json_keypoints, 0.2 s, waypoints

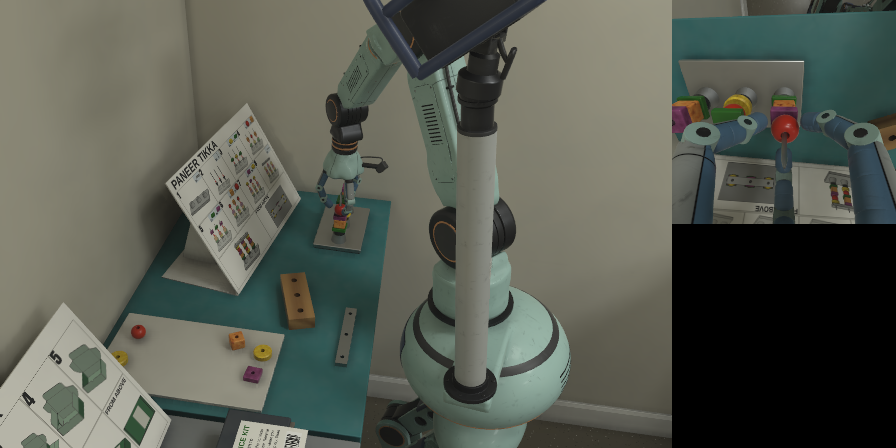R 316 -215 122, 0 0 -100, 28 96 0, 38, tips 0 -27 146, 23 13 146, -24 13 146. Base. Camera -152 996 978, 30 -76 -58, -92 -39 4
{"arm": {"points": [315.8, -214.9, 241.6, 308.1, -242.6, 121.6, 324.3, -187.3, 121.6], "thumb": [0.0, -26.6, 146.3], "index": [23.1, 13.4, 146.5], "middle": [-23.6, 13.4, 146.5]}, "base": [0.0, 0.0, 0.000]}

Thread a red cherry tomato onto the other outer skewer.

{"arm": {"points": [314.5, -213.6, 262.7, 306.7, -241.3, 142.7, 323.0, -186.0, 142.8], "thumb": [0.0, -26.7, 146.3], "index": [23.2, 13.2, 146.5], "middle": [-23.9, 13.4, 146.5]}, "base": [-0.2, -0.1, 0.000]}
